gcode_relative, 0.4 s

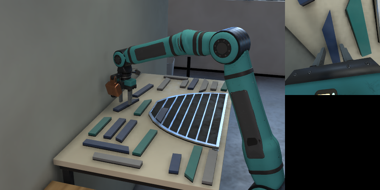R 793 -190 830, 0 0 -100, -99 15 0, 46. Camera 70 1096 1449, 41 -84 -37, -90 -44 -1

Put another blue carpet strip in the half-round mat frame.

G91 G1 X0.1 Y0.2 Z-6.6
